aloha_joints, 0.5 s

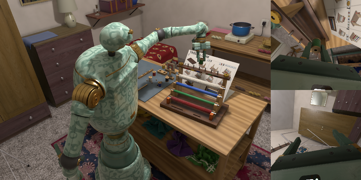R joints 1 38 -108 54 -83 109 -144, -229 -271 786, -80 45 40, -14 51 -85, 110. L joints -46 94 60 79 145 -110 -28, 421 556 1100, 17 -29 -94, 84 54 -1, 31. Torso joints 347. Base. Camera 627 -808 1767, -40 73 -56, 90 44 -7
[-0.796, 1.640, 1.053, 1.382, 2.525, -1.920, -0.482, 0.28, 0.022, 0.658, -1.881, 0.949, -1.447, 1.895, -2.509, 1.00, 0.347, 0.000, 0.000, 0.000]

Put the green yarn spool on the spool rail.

[-0.823, 1.844, 1.076, 1.387, 2.446, -1.729, -0.114, 0.00, 0.022, 0.658, -1.881, 0.949, -1.447, 1.894, -2.508, 1.00, 0.348, 0.000, 0.000, 0.000]
